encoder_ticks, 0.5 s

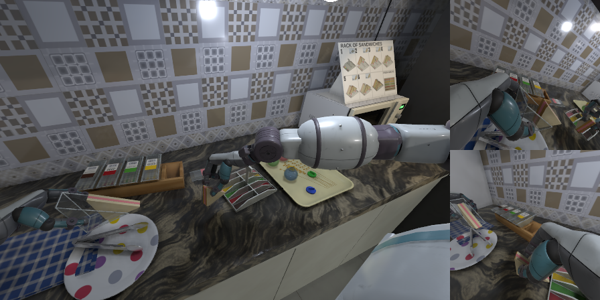R joints 80 83 -74 127 77 -34 49, 569 -256 129, -7 52 -85, 99 13 0, 6, tips 22 39 153, 24 75 155, 9 55 79. L joints 44 37 -17 113 78 -62 40, 664 98 167, -18 -82 -55, -98 21 1, 51, tips 21 -21 153, 30 -93 155, 6 -93 155. Torso joints 500. Base. Head -34 35. Camera 175 -50 596, 68 -46 -57, -56 -83 0
2960,2995,1209,3494,2919,1659,2605,6,22,39,153,24,75,155,9,55,79,2547,2474,1858,3331,2936,1340,2499,51,21,-21,153,30,-93,155,6,-93,155,500,0,0,2048,1658,2444

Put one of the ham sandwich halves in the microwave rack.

3002,3034,1278,3417,3069,1623,2573,0,22,45,152,25,69,153,9,56,79,2547,2470,1854,3336,2928,1342,2507,37,24,-60,142,30,-67,149,6,-79,151,500,0,0,2048,1658,2444
